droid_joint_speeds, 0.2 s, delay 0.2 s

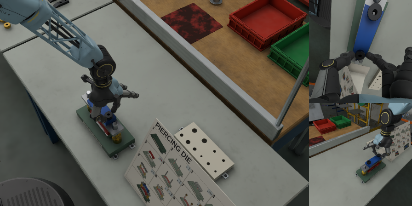R joints 17 25 12 126 -11 29 -22, 568 -59 1021, 0 0 -100, 90 43 0, 32, tips 0 -29 176, 30 123 158, 0 26 178, -30 122 159. Torso joints 606. Base. Camera 389 -820 2118, 26 54 -80, 90 -43 0

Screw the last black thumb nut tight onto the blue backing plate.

[0.22, 0.05, 0.27, 0.00, -0.26, 0.03, -0.91, 0.85, 0.000, 0.015, 0.000, 0.000, 0.000, 0.000, 0.000, -0.015, 0.000, 0.000, 0.000, 0.000, 0.000, 0.000, 0.000, 0.00]
